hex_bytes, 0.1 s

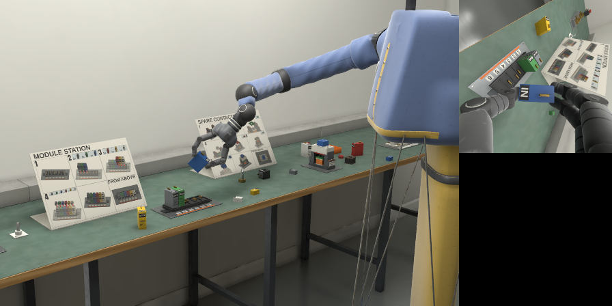R -105 659 2424, -69 71 -18, -73 -68 10, 51, tips 0 -36 175, 15 37 178, -15 37 177. Base. Camera 853, 0 25 97, 100 -1 0

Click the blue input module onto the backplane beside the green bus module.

8288268408238078EAC3C800800800800800800800800800800800800
